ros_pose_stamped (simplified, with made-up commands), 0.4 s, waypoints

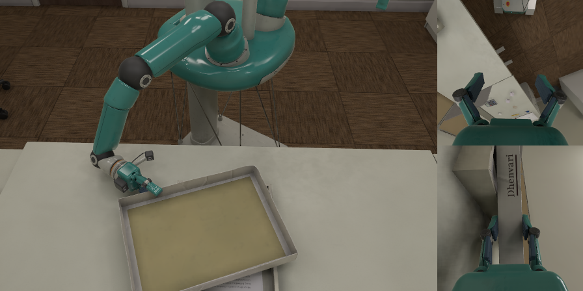R 196 -705 69, 100 -6 1, -1 0 100, 42. L 504 -43 453, 0 0 -100, 0 100 0, 96. Camera 647 -1065 920, -37 54 -75, 83 56 0
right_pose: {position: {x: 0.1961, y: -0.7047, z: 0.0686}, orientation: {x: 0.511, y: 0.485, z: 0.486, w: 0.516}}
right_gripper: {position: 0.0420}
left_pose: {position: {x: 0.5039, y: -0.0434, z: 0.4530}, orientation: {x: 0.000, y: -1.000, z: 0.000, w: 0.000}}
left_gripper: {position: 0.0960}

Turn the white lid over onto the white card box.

right_pose: {position: {x: 0.1958, y: -0.7048, z: 0.0689}, orientation: {x: 0.514, y: 0.486, z: 0.485, w: 0.514}}
right_gripper: {position: 0.0361}
left_pose: {position: {x: 0.5041, y: -0.0433, z: 0.4529}, orientation: {x: -0.001, y: -1.000, z: 0.000, w: 0.000}}
